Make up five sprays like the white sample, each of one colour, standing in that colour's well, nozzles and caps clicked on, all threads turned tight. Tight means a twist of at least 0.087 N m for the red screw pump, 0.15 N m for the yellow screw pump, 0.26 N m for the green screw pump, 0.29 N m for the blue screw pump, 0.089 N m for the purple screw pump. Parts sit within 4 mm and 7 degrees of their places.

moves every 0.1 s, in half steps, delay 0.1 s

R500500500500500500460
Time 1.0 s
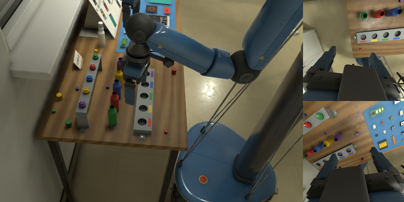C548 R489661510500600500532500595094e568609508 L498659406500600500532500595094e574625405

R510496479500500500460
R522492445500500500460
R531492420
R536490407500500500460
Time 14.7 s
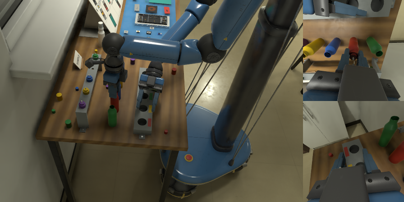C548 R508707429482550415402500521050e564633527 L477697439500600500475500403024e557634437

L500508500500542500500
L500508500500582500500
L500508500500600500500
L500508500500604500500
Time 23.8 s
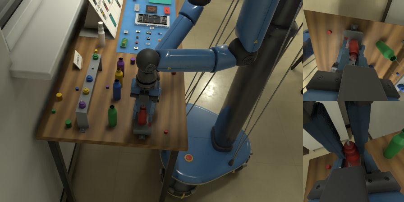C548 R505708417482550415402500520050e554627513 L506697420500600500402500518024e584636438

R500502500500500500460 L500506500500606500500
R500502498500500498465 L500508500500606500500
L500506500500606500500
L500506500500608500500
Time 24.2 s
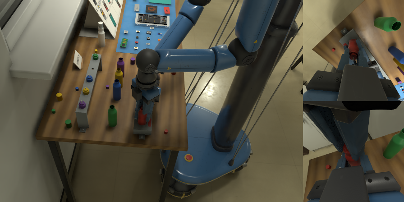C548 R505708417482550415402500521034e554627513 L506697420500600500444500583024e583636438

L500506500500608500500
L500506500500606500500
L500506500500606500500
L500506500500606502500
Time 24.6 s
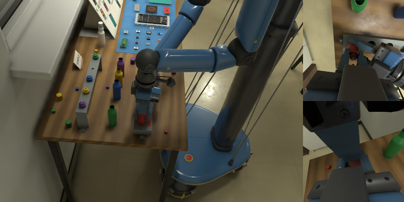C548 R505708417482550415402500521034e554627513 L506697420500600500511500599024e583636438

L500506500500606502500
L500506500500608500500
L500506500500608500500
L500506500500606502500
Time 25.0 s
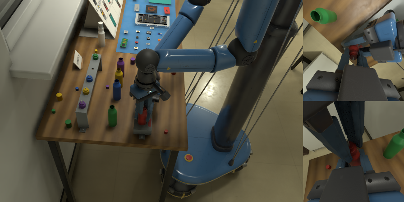C548 R505708417482550415402500521034e554627513 L506697420500600500585500553024e583636438

L500506500500606502500
L500506500500606502500
L500506500500608500500
L500506500500608500500
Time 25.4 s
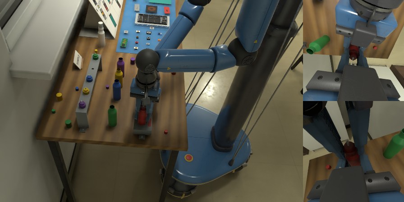C548 R505708417482550415402500521034e554627513 L506697420500600500597500476024e583636438

L500506502500608500500
L502506504502602500500
L500506502502566500500
hold
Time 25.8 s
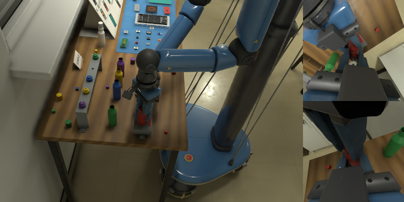C548 R505708417481549415402501522033e555627513 L506697420500600499554500416025e584636438

hold
hold
R502502498500496502518 L496506500500506500512
hold
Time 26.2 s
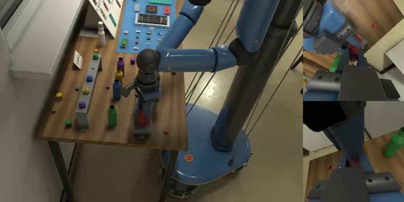C548 R505708417481550415403501522032e555627513 L506697420500600499545499411024e584636438

R502502496502496502500
hold
hold
R500498500
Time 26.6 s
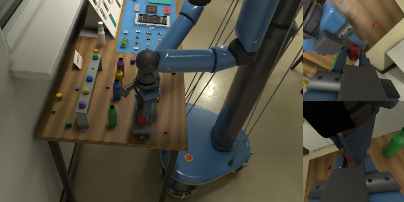C548 R505709417482550415402500521050e554627513 L506698420500600499543499410036e584636438

R505496522 L502478502
R513492557 L502446502
R516494589500504500500 L496438502500482500500
R512494605498510500500 L487456506500448500500
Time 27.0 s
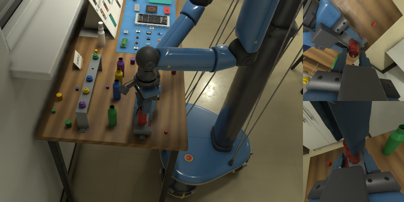C548 R506708422482550415402500521050e559631520 L506693420500600500543500410036e584636438

R510496602498510500500 L473476509500424500500
R506498584500510500500 L459488513502416500500
R502500554500508500500 L450494516502416500500
R501500522 L442496517500416500500
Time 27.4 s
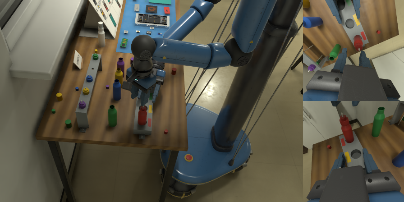C548 R509707444476550417404500527050e573636537 L500686422500600500581500442036e578636436

R500500504 L438496519500414500500
L436498522500414500500
L438498521500416500500
L438498521500416500500
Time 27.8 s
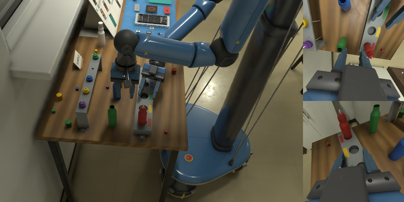C548 R509707446475550417404500529050e575636539 L487685427500600500600500503036e566636435

L438498521500416502500
L438500521500414502500
L438500519502414500500
L438498519502416500500
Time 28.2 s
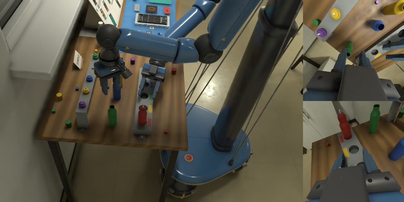C548 R509707446475550417404500529050e575636539 L473685432500600499578500563036e552633435

L438498521500416502500
L438500521500416502500
L442502521500414500500
L450504518500414500500
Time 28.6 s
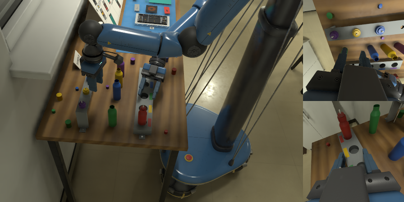C548 R509707446475550417404500529050e575636539 L459685436500600500524500597036e539628436

L461508513500420502500
L475512507500428502500
L488522503500446500500
L496540502
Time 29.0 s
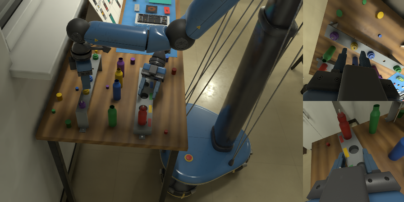C548 R509707446475550417404500529050e575636539 L451687439500600500471500596036e530624437

L500548502500494502500
L500544500
L500530500
hold
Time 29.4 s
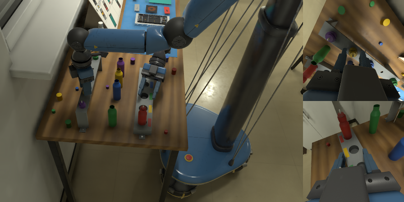C548 R509707446475550417404500529050e575636539 L450697440500600500454500589036e528623438

L500500500
hold
hold
hold
hold
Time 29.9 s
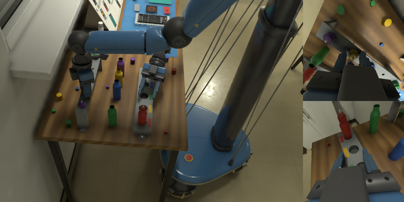C548 R509707446475550417404500529050e575636539 L450698440500600500454500589036e528622438

R500498502
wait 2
R502500500
hold
L500500500500500500464
hold
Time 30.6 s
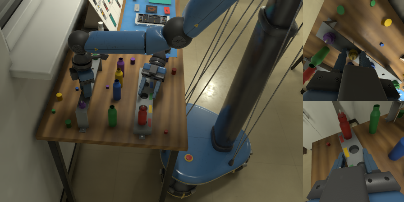C548 R509707447475550417404500529050e576636540 L450698440500600500454500589036e528622438

hold
hold
hold
hold
L500494500
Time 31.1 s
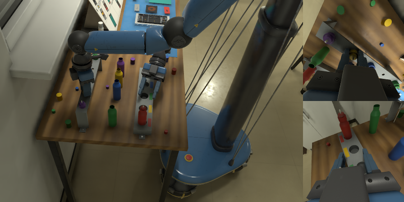C548 R509707447475550417404500529050e576636540 L450698440500600500454500589024e528622438

L500462500
L500428500
L500408500
L502404502500496498500
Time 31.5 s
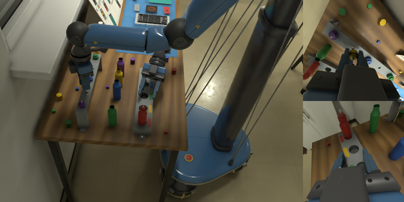C548 R509707447475550417404500529050e576636540 L450688440499600500454500589024e530623437

L507422507500474498500
L512446515500450500500
L523470527502430500500
L535484540502418500500
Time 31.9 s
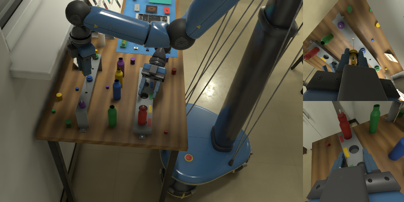C548 R509707447475550417404500529050e576636540 L451672442499600500432499574024e531624438

L542492547502416500500
L544494551502414500500
L544498553502414500500
L542500553502414500500
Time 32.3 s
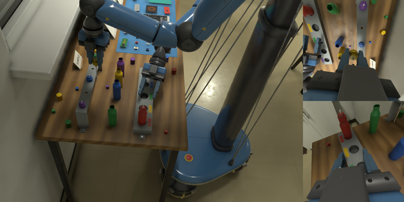C548 R509707447475550417404500529050e576636540 L460671451499600500403499525024e538628441

L540500554502414500500
L542500553502414500500
L544502553502414498500
L544504553502416498500
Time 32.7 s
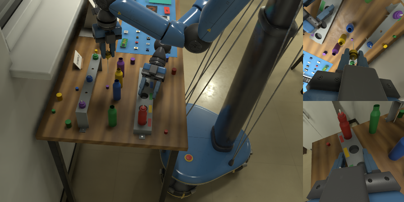C548 R509707447475550417404500529050e576636540 L470671464498600500411499454024e546631444

L540508546500428498500
L530508535500446498500
L516504520502470498500
hold
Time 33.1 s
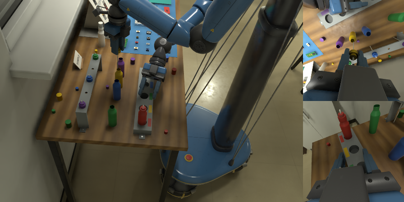C548 R509707447475550417404500529050e576636540 L478672473500600500443500418024e551632446

L500500500500498500500
hold
hold
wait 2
L500536500
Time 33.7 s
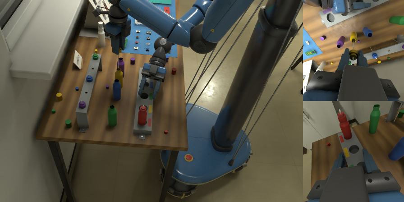C548 R509707447475550417404500529050e576636540 L478672474500600500445500417024e551632446

L500572500
L502588500
L502586500
L502566500
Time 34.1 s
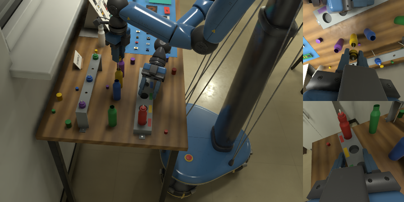C548 R509707447475550417404500529050e576636540 L478682474500600500445500417024e553633445

L500544500
L500530500
L500522500
L500512500
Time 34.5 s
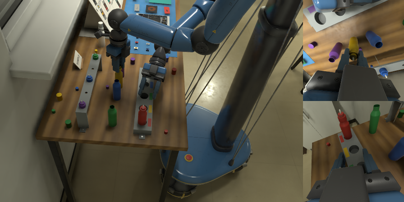C548 R509707447475550417404500529050e576636540 L478697474500600500445500417024e553633445

hold
L502506498
hold
L500506500500508500500
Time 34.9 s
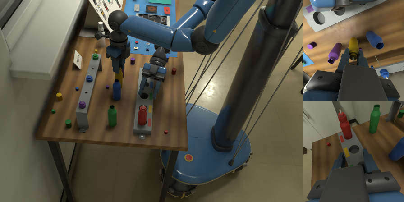C548 R509707447475550417404500529050e576636540 L478698474500600500445500417024e553633445

L500506500500544500500
L500506500500582500500
L502506500500598500500
L502506500500602500500
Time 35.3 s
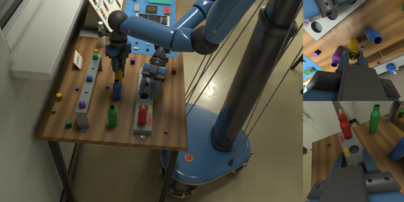C548 R509707447475550417404500529050e576636540 L478698474500600500421500438024e553633445

L502506500500602500500
L500506500500604498500
L502506500500604498500
L502506498500602500500
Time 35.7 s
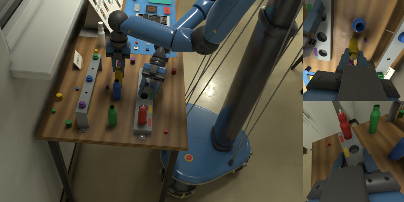C548 R509707447475550417404500529050e576636540 L478698474500600500401500511024e553633445

L502506498500602500500
L502506500500604498500
L502506500500604498500
L502506500500604500500
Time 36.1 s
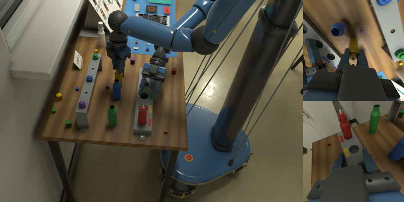C548 R509707447475550417404500529050e576636540 L478698474500600500429500571024e553633445

L502506498500604500500
L502506498500604498500
L502508500500602498500
L502508500500602500500
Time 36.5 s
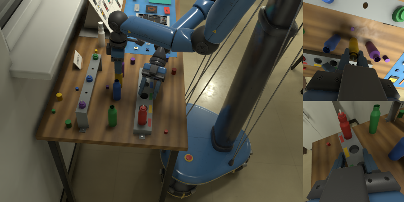C548 R509707447475550417404500529050e576636540 L478698474500600500510500599024e553633445

L502506498500604500500
L502506498500604500500
L502508500498602500500
L502508500498602500500
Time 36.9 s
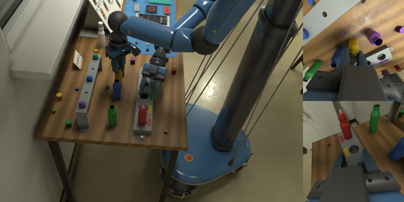C548 R509707447475550417404500529050e576636540 L478698474500600501577500564024e553633445

L502506498500604500500
L502506498500604500500
L502508498498604500500
L502508498498602500500
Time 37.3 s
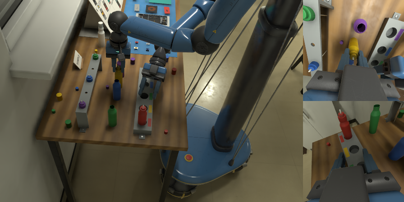C548 R509707447475550417404500529050e576636540 L478698474500600501600500501024e553633445

L502508498500602500500
L500508498500604500500
L500508500498604500500
L502508500498602500500
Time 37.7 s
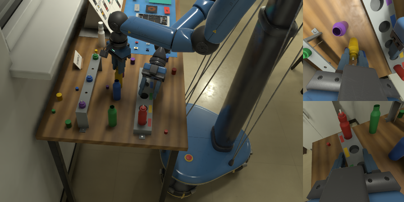C548 R509707447475550417404500529050e576636540 L478698474500600501565501424024e553633445

L502508498500604500500
L502508498500596500500
L502506498500560500500
hold
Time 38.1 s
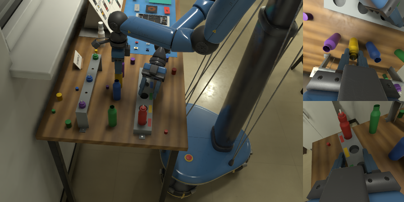C548 R509707447475550417404500529050e576636540 L478698474500600500495500400024e553633445

hold
hold
L502488498500480498500
L506472497500458498500
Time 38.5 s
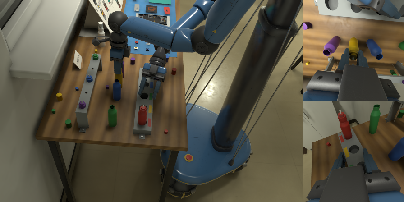C548 R509707447475550417404500529050e576636540 L478698474500600500486500401024e553633445

L509470493498436498500
L515478488498420498500
L520482484498414498500
L524484481498412498500
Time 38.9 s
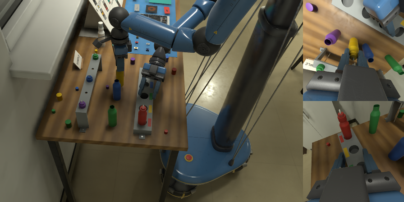C548 R509707447475550417404500529050e576636540 L480693472501600500532499405024e555633444

L524488477498412498500
L525490473498412498500
L525490471498412498500
L523492469498410500500
